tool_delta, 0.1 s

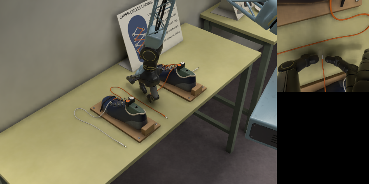R 20 1078 1294, -8 99 14, -49 -16 86, 17, tips 0 -24 158, 30 125 157, 0 16 160, -30 125 157. Base. Camera 1087, -1 63 77, 100 2 0

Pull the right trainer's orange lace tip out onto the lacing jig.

R493507467501501499498t500503501i500499501m500500500r500499500 B500500500
